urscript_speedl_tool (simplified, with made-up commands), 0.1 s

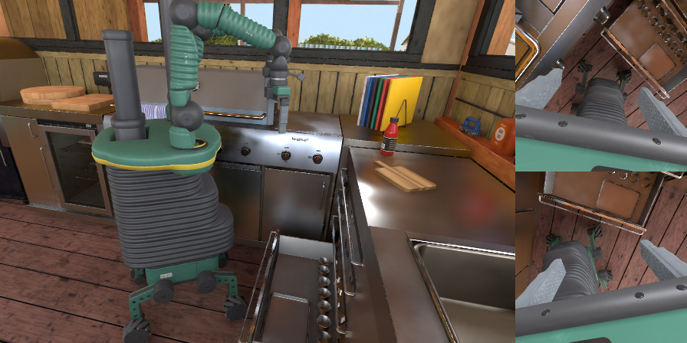R 75 265 1010, 0 100 0, 32 0 -95, 110. L 72 227 1382, 0 100 0, 32 0 -95, 110. Base. Camera 1154, 1 41 91, 100 -3 0

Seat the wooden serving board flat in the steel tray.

right: speedl(in_tool([0.000, 0.004, 0.001, 0.00, 0.00, 0.00]), a=5)
right: rq_move(0)
left: speedl(in_tool([0.000, 0.005, 0.000, 0.00, 0.00, 0.00]), a=5)
left: rq_move(0)
set_base([-0.027, -0.076, 0.48])
